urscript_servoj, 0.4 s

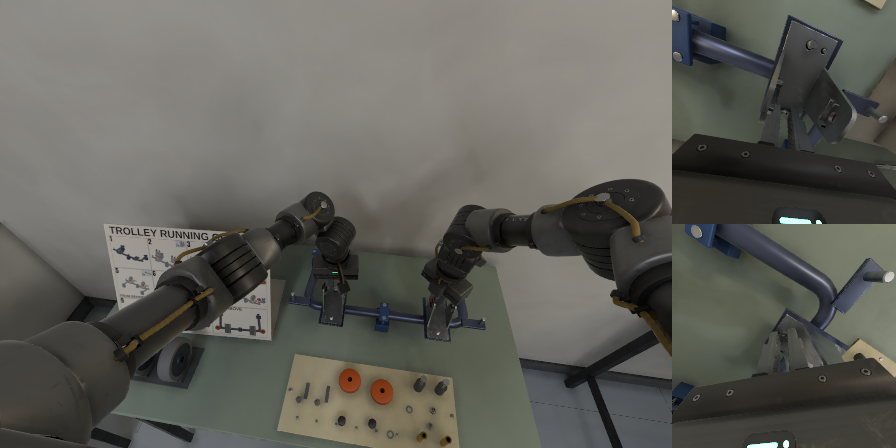R joints 82 10 -135 66 -44 9 -162, 577 -189 85, 1 0 -100, -70 -71 0, 12. L joints 54 -1 -49 38 -77 -51 116, 575 81 84, 0 0 -100, -13 99 0, 12. Torso joints 926. Base. Camera 129 12 816, 68 10 -73, 15 -99 0
servoj([1.4263, 0.1682, -2.3510, 1.1457, -0.7672, 0.1600, -2.8240]) # right
rq_move(227) # right
servoj([0.9384, -0.0158, -0.8608, 0.6568, -1.3410, -0.8981, 2.0171]) # left
rq_move(226) # left
set_torso([0.926])
set_base([0.000, 0.000, 0.0000])

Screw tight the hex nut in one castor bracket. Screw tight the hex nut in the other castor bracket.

servoj([1.4088, 0.1789, -2.3031, 1.1300, -0.8064, 0.1428, -2.6844]) # right
rq_move(255) # right
servoj([0.9462, -0.0121, -0.9035, 0.6674, -1.3361, -0.8672, 1.8762]) # left
rq_move(255) # left
set_base([0.000, 0.000, -0.0003])
